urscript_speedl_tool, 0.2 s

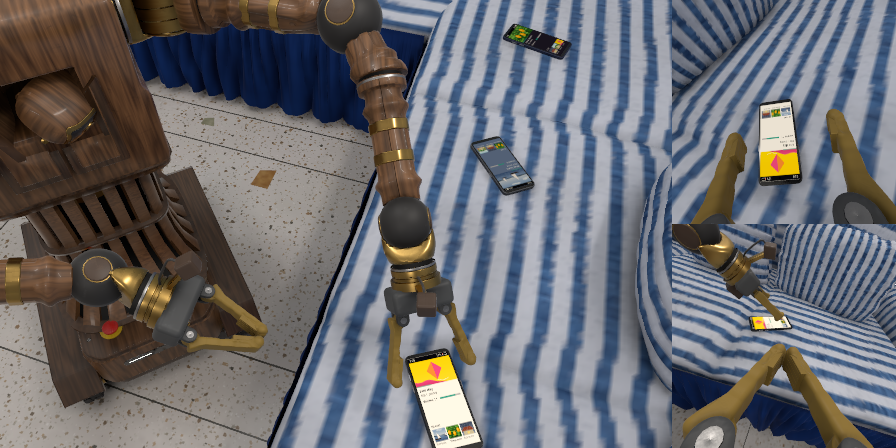R -104 667 315, 90 38 -20, -22 0 -98, 0. L 138 745 308, 20 68 -71, -95 -5 -31, 98. Camera 1279, 0 80 60, 100 0 0

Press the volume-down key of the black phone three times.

speedl(in_tool([0.000, 0.000, 0.000, 0.00, 0.00, 0.00]), a=5) # right
rq_move(255) # right
speedl(in_tool([-0.017, -0.060, 0.033, -0.04, -0.18, 0.25]), a=5) # left
rq_move(1) # left
